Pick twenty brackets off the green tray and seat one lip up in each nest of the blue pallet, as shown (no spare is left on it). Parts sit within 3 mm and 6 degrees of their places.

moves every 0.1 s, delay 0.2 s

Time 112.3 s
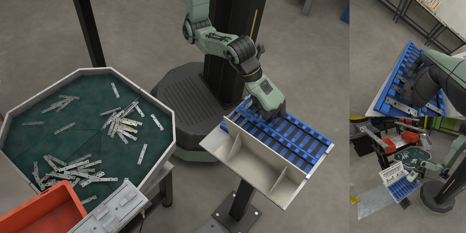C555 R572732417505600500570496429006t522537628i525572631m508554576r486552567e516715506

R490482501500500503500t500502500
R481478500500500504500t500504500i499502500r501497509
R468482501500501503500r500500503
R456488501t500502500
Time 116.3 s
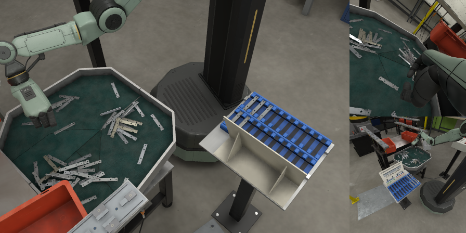C555 R387734411500600500558500418005t522539629i524574631m508552590r487548579e439674475

R515529509499500499500
R514529509499500499500
R510528506498500499500
R505524503
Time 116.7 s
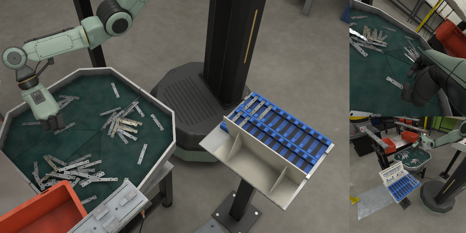C555 R392744414501600499558498418005t522539629i524574631m508552590r487548579e443680478

R501519502
R500513501
R500506500
hold
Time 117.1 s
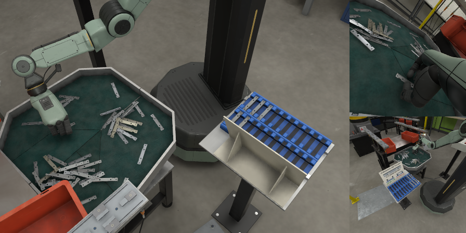C555 R394754415502600497558497418005t522539629i524574631m508552590r487548579e445683480

hold
Ri500498500
Rt500503500i501495500
hold
Rt500504500i501495500
